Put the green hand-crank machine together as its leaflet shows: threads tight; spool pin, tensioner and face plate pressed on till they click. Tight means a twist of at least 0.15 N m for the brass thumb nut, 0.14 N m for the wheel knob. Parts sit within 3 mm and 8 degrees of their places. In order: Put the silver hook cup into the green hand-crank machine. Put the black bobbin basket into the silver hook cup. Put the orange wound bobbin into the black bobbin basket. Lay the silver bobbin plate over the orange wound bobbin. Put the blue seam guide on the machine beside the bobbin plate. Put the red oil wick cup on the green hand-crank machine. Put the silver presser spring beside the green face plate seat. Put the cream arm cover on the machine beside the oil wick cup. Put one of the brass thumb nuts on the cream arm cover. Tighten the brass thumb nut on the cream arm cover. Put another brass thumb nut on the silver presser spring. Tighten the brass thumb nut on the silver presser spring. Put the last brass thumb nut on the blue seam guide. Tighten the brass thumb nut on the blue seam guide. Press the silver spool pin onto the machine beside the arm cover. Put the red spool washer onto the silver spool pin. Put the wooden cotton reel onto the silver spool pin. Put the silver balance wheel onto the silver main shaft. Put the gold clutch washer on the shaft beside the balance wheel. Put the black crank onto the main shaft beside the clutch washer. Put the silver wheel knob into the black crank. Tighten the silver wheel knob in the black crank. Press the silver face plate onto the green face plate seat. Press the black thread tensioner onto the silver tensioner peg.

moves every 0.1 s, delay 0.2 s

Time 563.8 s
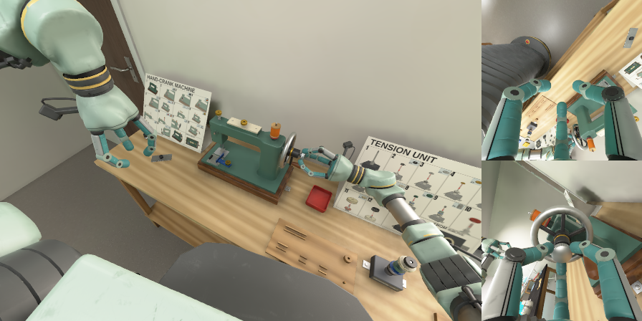C548 R556622363413500550500600500028t500478646i520512647m481510646e604609264 L440576325500600499436500577040t500528646i524486647m476486646e375531302 E519548

hold
R500499498491500505500
R499499498481500511500
R499499498469500517500
R499499499462500521500t500508497i491493496m508495496
R500499499461500522500t500503499i497498499m503498499
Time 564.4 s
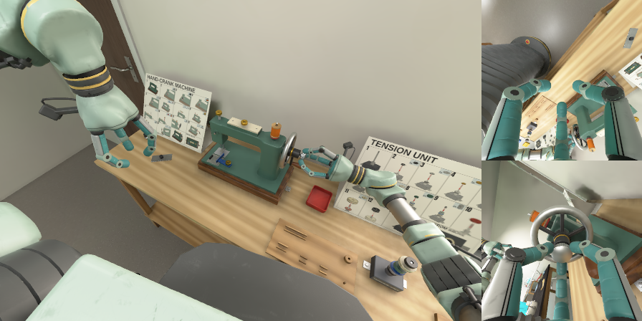C548 R557622363413500550496600493028t500478646i520511647m482510646e605609264 L440576325500600499436500577040t500528646i524486647m476486646e375531302 E519548

R500499499467500519500t500499500i500501500m499500500
R500499499488500507500t500498500i502502500m498501500
R500499499512500493500t500498500i503502500m497502500
R500499499537500479500t500498500m497502500
R500499499553500470500i502501500
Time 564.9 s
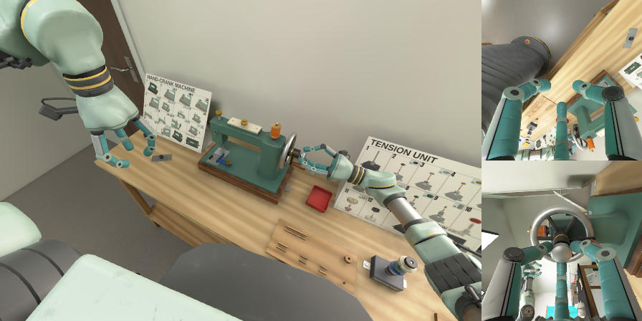C548 R556622363413500550472583452032t500475646i522512647m480511646e606608264 L440576325500600499436500577040t500528646i524486647m476486646e375531302 E519548

R500498499562500466500
R500498499565500464500t500504500i495498500m504498500
R500498499560500467500t500505500
R501499499549500473500t500505500i495497500
R501499498521500488500t500499500i499499499
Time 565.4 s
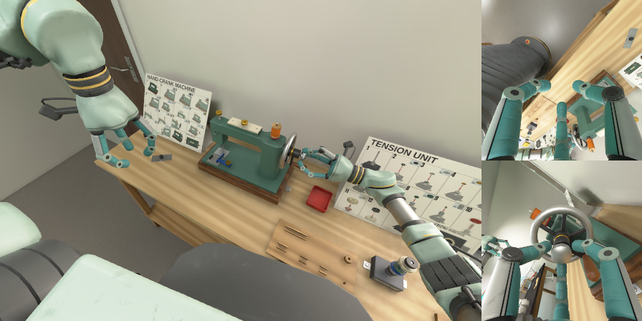C548 R556622363413500550507599512036t500474647i523513647m478513647e604610264 L440576325500600499436501577040t500528646i524486647m476486646e376531302 E519548

R500499498493500504500t500504498i495496497m505497498
R500499498465500519500t500508496i490494495m509495495
R501498498448500529500t500511496i487492494m512493494
R501498498438500534500t500507497i490496496m507495497
R502498498436500536500t500505498i493497497m504497498
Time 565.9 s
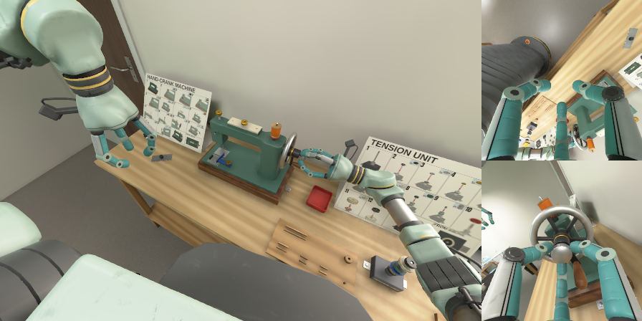C548 R556622363413500550521591536029t500476646i520511647m482511646e603611264 L440577325500600499436501577040t500528646i524486647m476486646e376531302 E519548

R502499499441500533500t500502499i498499499m502499499
R501499499452500527500t500499500i501500500m499500500
R501499499478500512500t500498500i502501500m499501500
R501499498507500496500t500497500i503502500m498501500
R501498498534500481500
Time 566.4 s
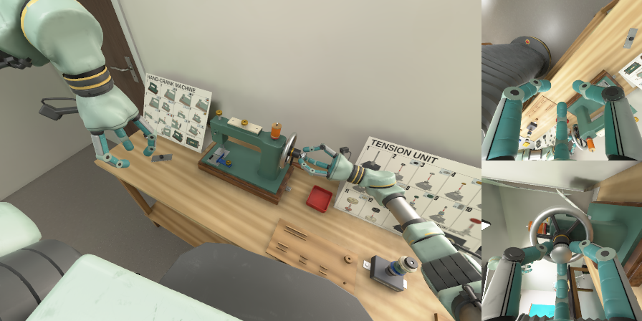C548 R556622363413500550477589460031t500476646i521511646m481512646e605608264 L440576325500600499436501577040t500528646i524486647m476486646e376531302 E519548

R500498498552500471500m499500499
R499498498562500466500
R499498498565500464500t500504500i496499500m503498500
R500499498560500467500m502498501
R501499498549500473500t500504500i495498500m502498501
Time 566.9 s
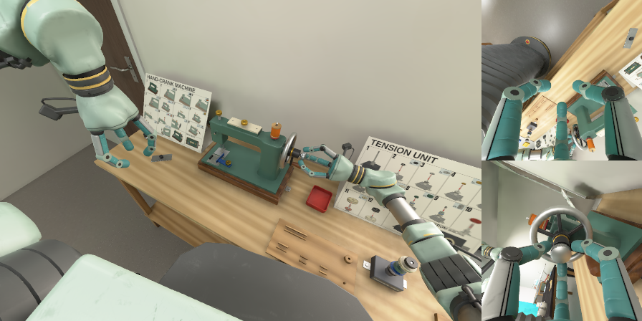C548 R556622363413500550497600495036t500473646i524512646m479513646e604609264 L440576325500600499436501577040t500528646i524486647m476486646e376531302 E519548

R501498499522500488500t500501500i499499500m500499500
R500498499493500504500t500504499i495496498m504497498
R500498498465500520500t500507497i491494495m509495495
R500498498448500529500t500506497i492495496m508496496
R501498498438500535500
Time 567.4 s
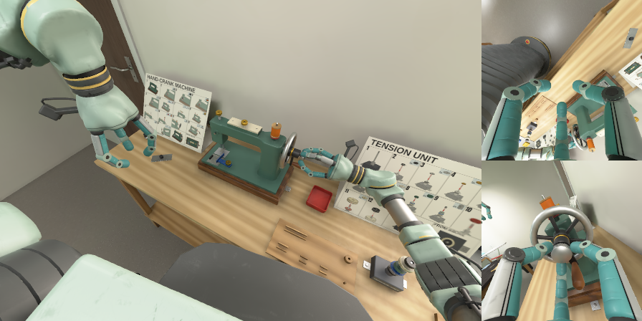C548 R556622363413500550526586544030t500476647i520512647m481511646e602611264 L440576325500600499436501577040t500528646i524486647m476486646e376531302 E519548

R501498498436500536500t500504499i494497498m505497498
R501499498440500533500t500501500i498499500m502499500
R501499498452500527500t500499500i501500500m499500500
R501499499478500512500t500498500i502501500m498501500
R501499499507500496500t500497500i503502500m497501500
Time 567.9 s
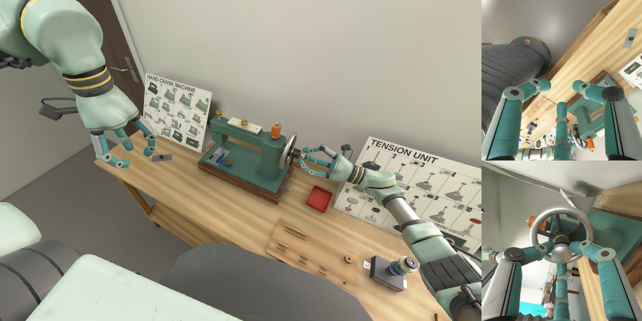C548 R556622363413500550484595472030t500476646i520511646m482511646e604609264 L440576325500600499436501577040t500528646i524486647m476486646e376531302 E519548

R501498499534500481500i502502500
R500498498552500471500t500499500
R500498498562500466500i501501500m498501500
R500499498565500464500t500504500i496498500m503499500
R500499498560500467500t500505500m504498500
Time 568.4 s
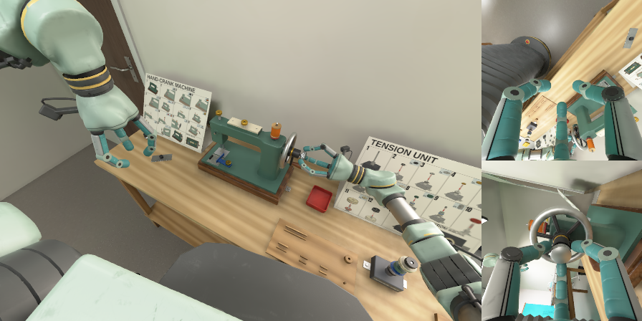C548 R557622363413500550488597478036t500473646i523513647m478512646e604609264 L440577325500600499436501577040t500528646i524486647m476486646e376531302 E519548

R500498498549500473500t500505500i495498500
R500498498522500488500t500499500i499500500m504498500
R500498499493500504500t500503499i496496498m504498499
R500498499465500519500t500507497i491492495m508496496e504493505
R500498499448500529500t500511496i487491494m511494494
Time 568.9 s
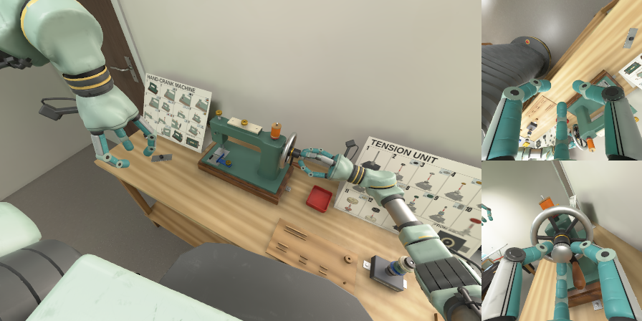C548 R557622363413500550527584546031t500476647i520513647m480511647e602611264 L440576325500600499436501577040t500528646i524486647m476486646e376531302 E519548

R501498499438500534500
R501498499436500536500t500507497i491494496m508495496
R501499499441500533500t500502499i497498499m503498499
R501499499452501527500t500499500i501500500m499500500
R501499499478500512500t500498500i502501500m498501500
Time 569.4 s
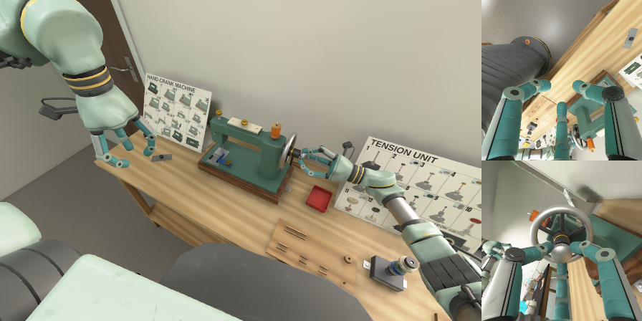C548 R556622363413500550493599488029t500476646i520511646m482511646e604609264 L440576325500600499436501577040t500528646i524486647m476486646e376531302 E519548

R501499498507500496500t500497500i503502500m498501500
R500498498534500481500t500497500i503502500m498501500
R500498498552500471500
R500498498562500466500
R500498498565500464500t500504500i496498500m503498500
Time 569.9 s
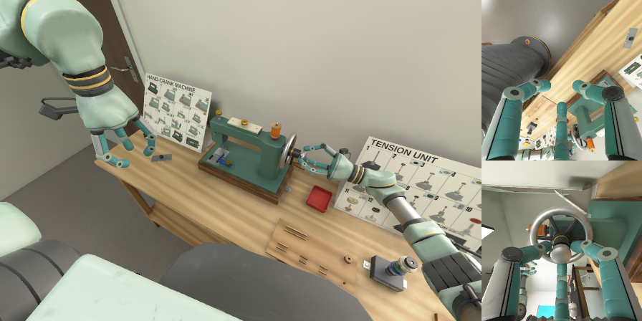C548 R557622363413500550480591465036t500473647i523513646m479513647e605608264 L440576325500600499436501577040t500528646i524486647m476486646e376531302 E519548

R500499498560500467500t500505500m504497500
R500499498549500473500t500505500i496498500m504497500
R500498498522500488500t500505500i498499500m504497500
R500498498493500504500t500502499i497498499m503499499
R500499499465500519500t500505497i493495496m508497496
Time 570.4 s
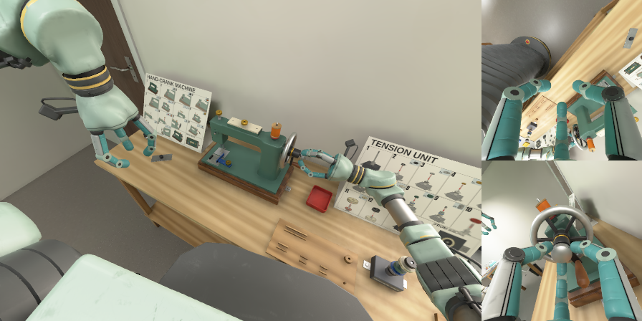C548 R556622363413500550524588540031t500476647i520512647m481511647e603611264 L440576325500600499436501577040t500528646i524486647m476486646e376531302 E519548

R500499499448500529500t500507497i491493495m509495495
R501498499438500535500i490495496
R501498498435500536500i491496497m507495497
R501498499440500533500i490496496m508495496
R501499499450500528500t500508497i489494495m510494495
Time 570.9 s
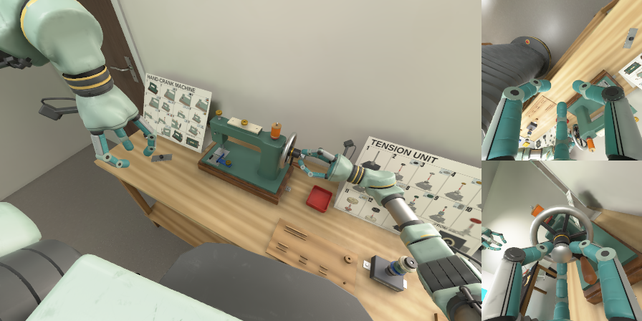C548 R556622363413500550503600505028t500477646i520511646m483511646e603610264 L440576325500600499436501577040t500528646i524486647m476486646e376531302 E519548

R501499499466500519500t500509496i488494494m511493494
Ri489494495m510494495
Ri488494495m511493494
hold
hold
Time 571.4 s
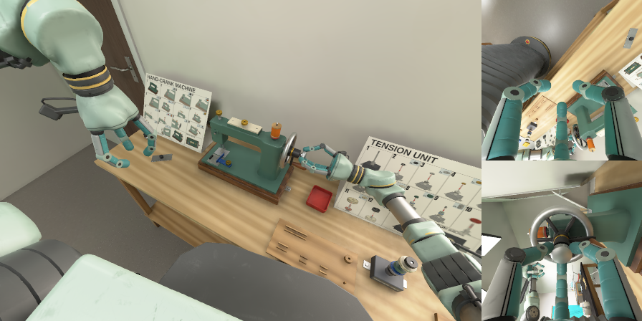C548 R556622363413500550470580448028t500477646i519511646m482511646e605608265 L440576325500600499436501577040t500528646i524486647m476486646e376531302 E519548

hold
Rt500507497i492495496m509495496
R501499498503500499500t500502499i497498499m503498499
R501499498513500493500t500499500i501500500m499500500
R501499498526500485500t500498500i502501500m498501500
R501499499542500476500t500497500i503502500m498502500
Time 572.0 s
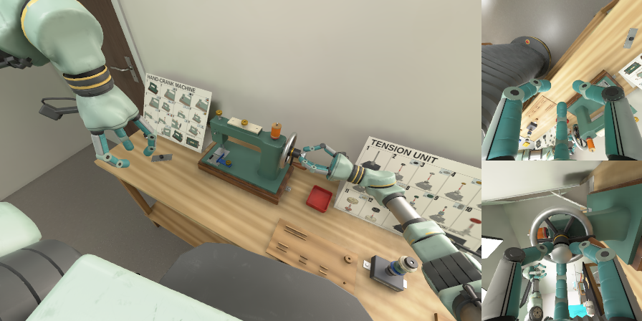C548 R556622363413500550470579447029t500476646i519511646m481510646e605608265 L440576325500600499436501577040t500528646i524486647m476486646e376531302 E519548

R500498499555500470500
R499498499562500466500i502501500
R499498498565500465500t500504500i497498500m504498500
R500498498559500467500
R500498498548500473500t500504500m505498500
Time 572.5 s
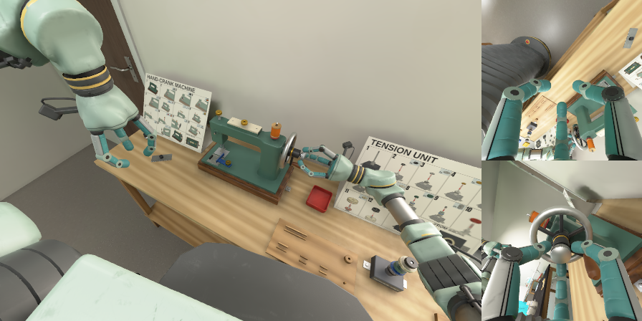C548 R556622363413500550503600504036t500473646i522513646m478512647e603610264 L440576325500600499436501577040t500528646i524486647m476486646e375531302 E519548

R500498498521500488500t500501500i500499500m501500500
R500499498493500504500t500504498i496497498m506498497
R500498498466500520500t500507497i491494496m510495495
R500498499448500529500t500509496i488492494m512493494
R501498499438500535500
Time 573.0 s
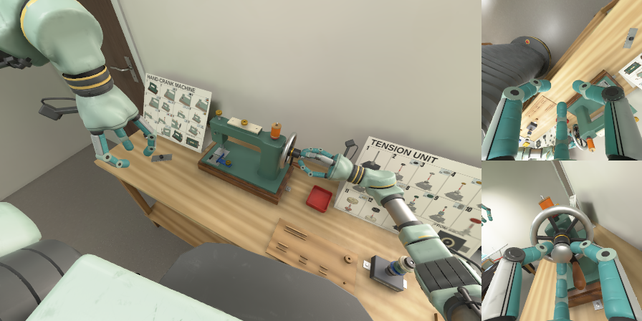C548 R556622363413501550524588540029t500476646i520512646m482511646e602611264 L440576325500600499436501577040t500528646i524486647m476486646e376531302 E519548

R501498499436500536500t500506497i491496496m508495496e506490505
R501499499441500533500t500502499i497499499m503498499
R501499499452500527500t500499500i501501500m499501500
R501499499478500512500t500498500i502501500m498501500
R501499498507500496500t500497500i503502500m498501500
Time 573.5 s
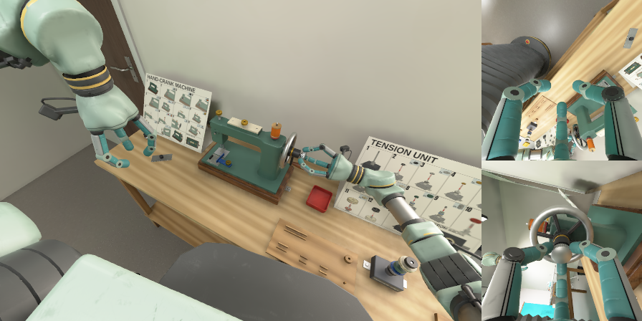C548 R556622363413500550480592466029t500476646i520511646m482511646e604609264 L440576325500600499436501577040t500528646i524486647m476486646e376531302 E519548

R501498498534500481500
R500498498552500471500
R500498498562500466500
R500498498565500464500t500503501i497499501m503498500
R500499498560500467500m504497500
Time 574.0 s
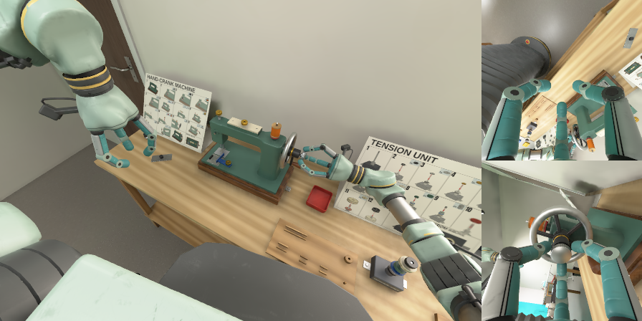C548 R556622363413500550492599486036t500473646i523513646m479512647e604609264 L440576325500600499436501577040t500528646i524486647m476486646e376531302 E519548

R500499498549500473500t500504500i496498500m504497500
R500499499522500488500t500505500i495497500m500501500
R500498499493500504500t500503499i497497498m504499498
R500498499465500519500t500505498i493494496m509496496
R500499498448500529500t500508496i489493494m513493494
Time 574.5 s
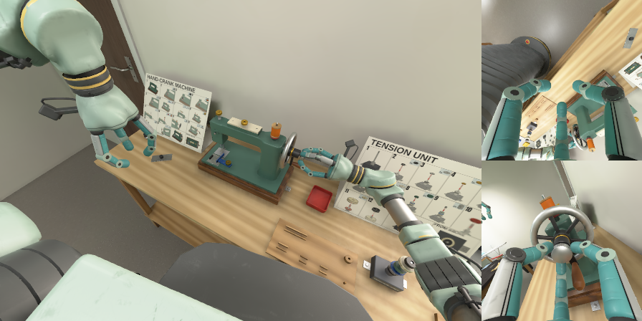C548 R556622363413500550527584546030t500477647i520513647m480511647e602611264 L440576325500600499436501577040t500528646i524486647m476486646e376531302 E519548

R501498498438500535500t500507497i491496496m509494496
R501498498436500536500t500505498i493497497m506496497
R501499499440500533500t500501499i498499499m502499499
R501499499451500527500t500499500i501500500m499501500
R501499499478500512500t500498500i502501500m498501500
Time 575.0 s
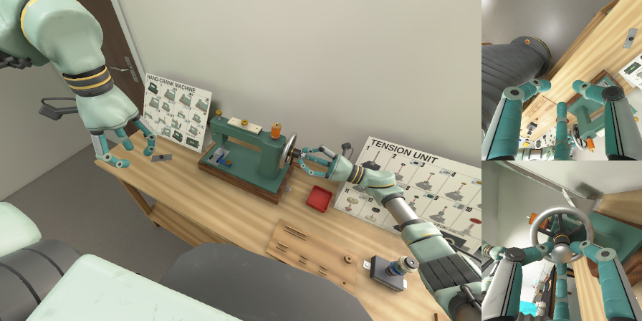C548 R556622363413500549488597480029t500477646i520512646m482510646e604609264 L440576325500600499436501577040t500528646i524486647m476486646e376531302 E519548

R501499499507500496500t500497500i503502500m498502500
R501499498535500481500t500497500i503502500m497501500
R500498498553500471500
R500498498562500466500m497501500
R500498498565500464500t500504500i496498500m504498500
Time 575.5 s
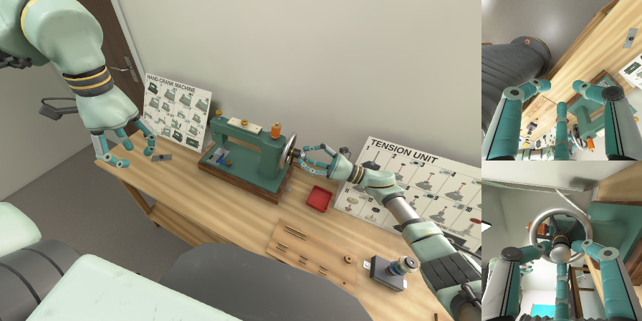C548 R556622363413500550483594471037t500472647i524513646m478513647e604609264 L440576325500600499436501577040t500528646i524486647m476486646e376531302 E519548

R500499498559500467500t500505500
R500498498549500473500t500505500i496498500
R500498499522500488500t500501500i496498500m505497500
R500498499493500504500t500502499i497498499m503498499
R500498498465500520500t500506497i493495496m508496496
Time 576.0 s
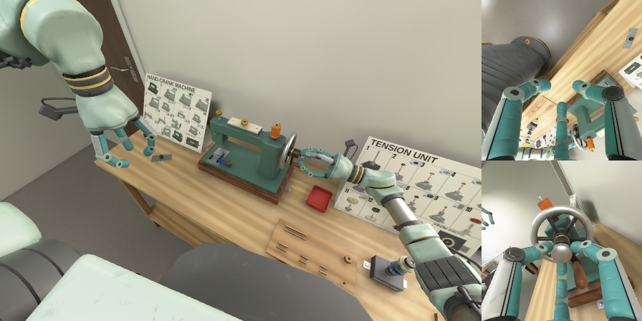C548 R556622363413500550526586544031t500476647i521513647m481511647e602611264 L440576325500600499436501577040t500528646i524486647m476486646e376531302 E519548

R500498498448500529500t500510496i489493494m512494494
R501498498438500534500t500510496i488493494m512493494
R501498498436500536500t500507497i491495496m508495496
R501499499440501533500t500502499i497498499m503498499
R501499499451501527500t500499500i501500500m499500500
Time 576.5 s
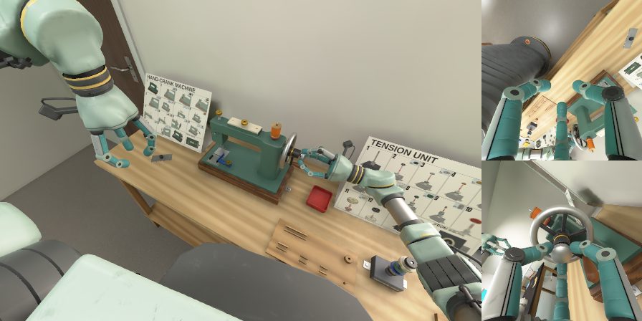C548 R556622363413500549498600496029t500477646i520511646m482511646e603610264 L440576325500600499436501577040t500528646i524486647m476486646e376531302 E519548

R501499499478500512500t500498500i502501500m498501500
R501499499507500496500t500497500i503502500m497502500
R501499499535500481500t500497500i503502500
R500498498553500471500i502501500
R500498498562500466500t500499500m497502500
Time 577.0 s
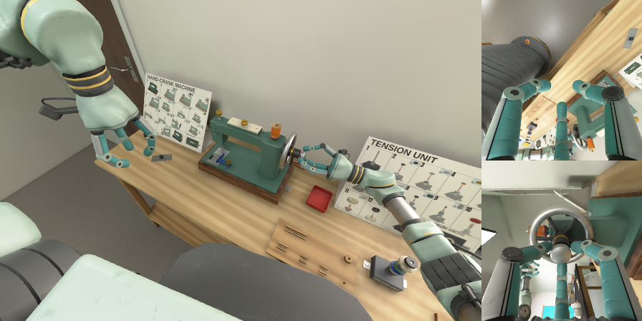C548 R556622363413500550477588459035t500473646i523513646m479512647e604609264 L440576325500600499436501577040t500528646i524486647m476486646e376531302 E519548

R500498498565500464500t500504500i497498500m504497499
R500499498559500467500i496498500m505497499
R500498498549500473500t500504500m504497500
R500498498522500488500i496498500m501499500
R500498498493500504500i498498499m503499499
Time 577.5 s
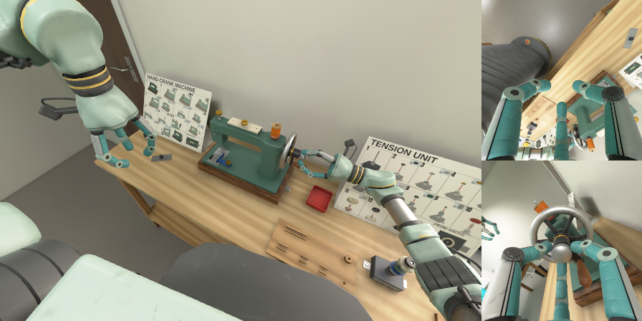C548 R556622363413500550520592535032t500475646i521512646m480511646e602611264 L440576325500600499436501577040t500528646i524486647m476486646e376531302 E519548

R500498498465500519500t500505498i494495497m508497497
R500498498448500529500t500506497i492494496m509496496
R501498499438500535500m508495496e506490505
R501498499436500536500i492496497
R502498499441500533500t500507498i491495496m507494496
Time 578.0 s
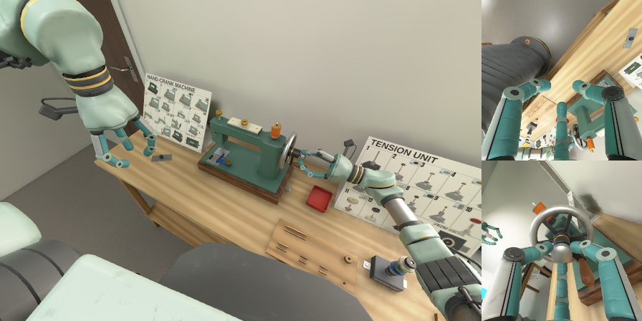C548 R556622363413500550508599514029t500476646i521511646m482511646e603611264 L440576325500600499436501577040t500528646i524486647m476486646e376531302 E519548

R502499499450500528500i490494496m509493496
R502499499466500519500t500509497i489493495m511493495
hold
R501499499492501504500
hold
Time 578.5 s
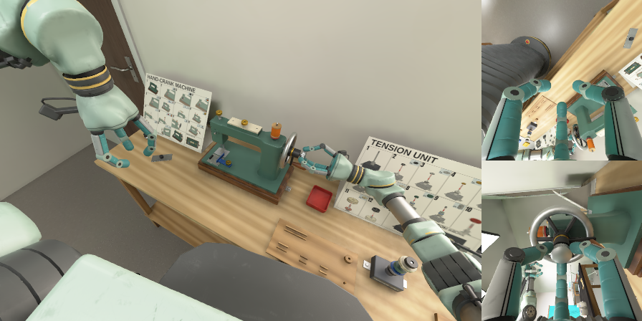C548 R556622363413500549471581449029t500477646i519512646m482510646e605608265 L440576325500600499436501577040t500528646i524486647m476486646e376531302 E519548

hold
R501499498500500500500
Rt500506498i492494497m508495496
Rt500502499i497498499m503498499
R501499499503500498500t500499500i501500500m499500500
R501499499514500492500t500498500i502501500m498501500
R501499499527500485500t500497500i503502500m498502500
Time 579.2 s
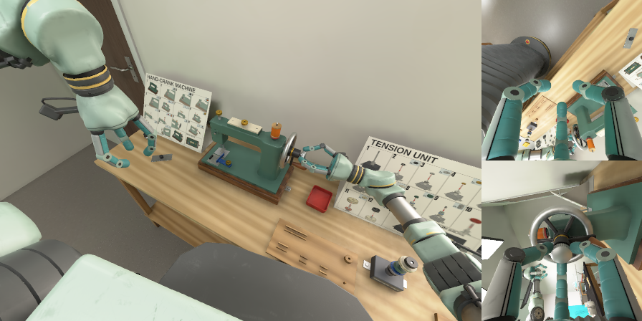C548 R556622363413500550469578446030t500476646i520512646m481511646e605608264 L440576325500600499436501577040t500528646i524486647m476486646e376531302 E519548

R500499499543500477500
R500499498554500470500t500499500i501501500m499501500
R499498498562500466500m499501500
R500498498564500464500t500504500i497498500m503498500
R500498498559500467500i497497500m504497500
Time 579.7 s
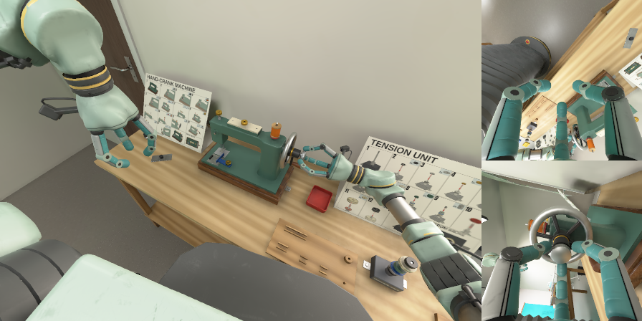C548 R556622363413500550488597479036t500473646i523514646m479513647e604609264 L440576325500600499436501577040t500528646i524486647m476486646e376531302 E519548

R500499498548500473500t500504500i497497500m504497500
R500499498522500488500t500499500i499499500m501500500
R500498499493500504500t500503499i496497498m504498498
R500498499466500520500t500507497i491494496m509496496
R500498499448500529500i492495496
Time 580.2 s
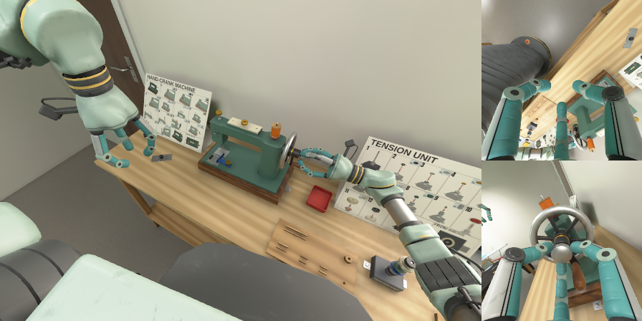C548 R556622363413501550527584546031t500476647i521512647m481511647e602611264 L440576325500600499436501577040t500528646i524486647m476486646e376531302 E519548

R501498498438500535500i492496497m507495497
R501498498435500536500t500504499i494497498m505496498
R501499498440500533500t500501499i498499499m502499499
R501499499452500527500t500499500i501500500m500501500
R501499499479500512500t500498500i502501500m498501500
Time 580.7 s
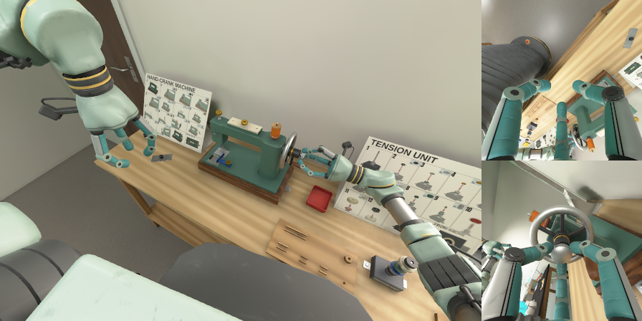C548 R556622363413500550493599488029t500477646i520511646m482511646e604609264 L440576325500600499436501577040t500528646i524486647m476486646e376531302 E519548

R501499499507500496500t500497500i503502500m497502500
R501498498534500481500
R500498498552500471500t500499500
R500498498562500466500m497501500
R500499498565500464500t500503500i497499500m503498500
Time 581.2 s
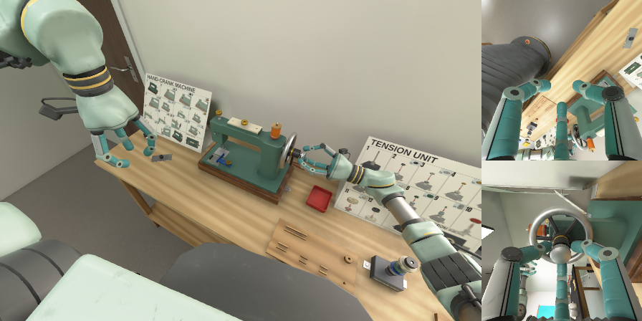C548 R556622363413500550480591464036t500473646i523513646m479513647e604609264 L440576325500600499436501577040t500528646i524486647m476486646e376531302 E519548

R500499498560500467500t500504500i496498500m504497500
R500498498549500473500t500504500
R500498499522500488500t500499500i496498500m504497500
R500498499493500504500t500502500i497498499m504499499
R500498499465500519500t500505498i493496497m508496496
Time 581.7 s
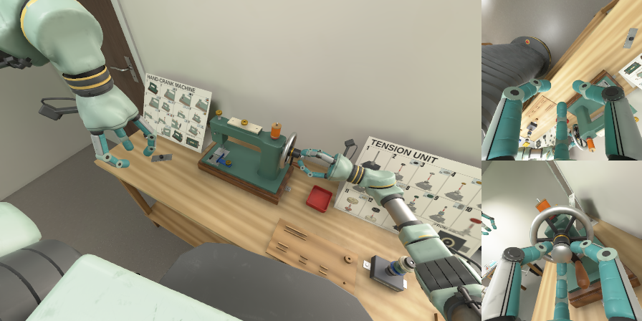C548 R556622363413500550524589540032t500475646i521512647m480511647e602611264 L440576325500600499436501577040t500528646i524486647m476486646e376531302 E519548

R500498498448500529500t500508497i490494495m510495494
R500498498438500535500t500508497m510494495
R501498498436500536500t500505498i492496497m507495497
R501498498441500533500t500501499i498499499m502498499
R501499499452500527500t500499500i501501500m499500500
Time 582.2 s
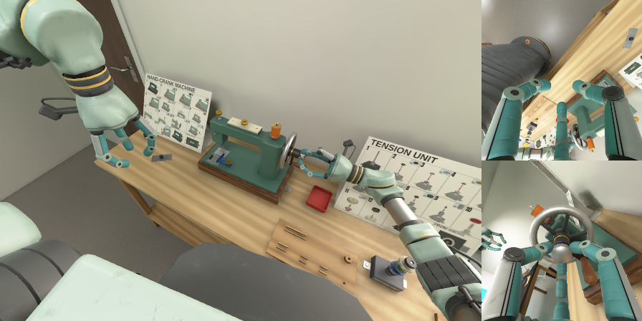C548 R556622363413500550503600505029t500477646i520511646m482510646e603610264 L440576325500600499436501577040t500528646i524486647m476486646e376531302 E519548

R501499499478500512500t500498500i502501500m498501500
R501499499507500496500t500497500i503502500m498502500
R501498498534500481500t500497500m498501500
R500498498552500471500t500499500
R500498498562500466500m497502500
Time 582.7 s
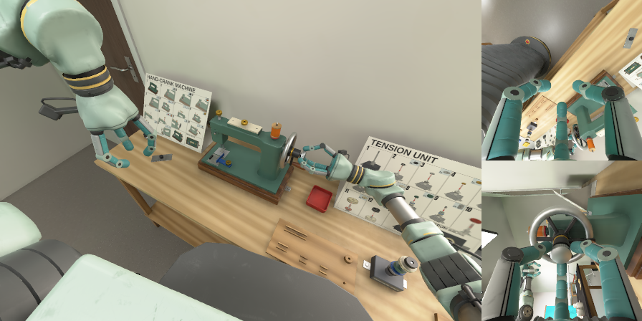C548 R556622363413500550475586456034t500474646i522512646m479512647e604609265 L440576325500600499436501577040t500528646i524486647m476486646e376531302 E519548

R500499498565500464500t500503500i497498500m504498500
R500499498560500467500t500504500i496498500
R500499498549500473500t500504500
R500498499522500488500t500504500i496498500m504497500
R500498499493500504500t500501500i498497499m504498499
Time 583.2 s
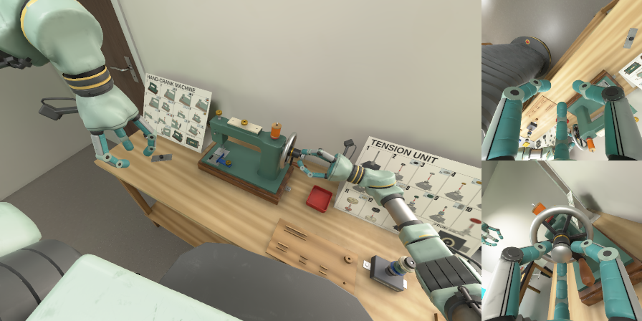C548 R556622363413500550517595528033t500475646i522512646m480512647e602611264 L440576325500600499436501577040t500528646i524486647m476486646e376531302 E519548

R500498499465500520500t500504498i493494497m508496496
R500498498448500529500t500507497i490493495m511495494
R501498499438500535500t500508497m510494495
R501498499436500536500t500506498i493495497m507496497
R501498499440500533500t500502499i498498499m502498499
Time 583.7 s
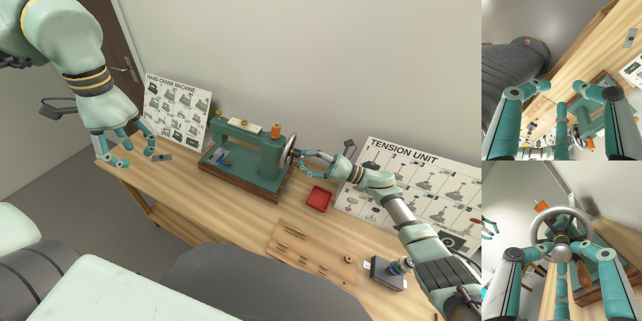C548 R556623363413500550513597522029t500476646i520512646m483511646e602611264 L440576325500600499436501577040t500528646i524486647m476486646e375531302 E519548

R502498499452500527500t500499500i501500500m499500500
R502499499478500512500t500497500i502501500m498501500
R501499499507500496500t500496500i503502500m497501500
R500499498534500480500
R500498498552500471500t500499500m499500500
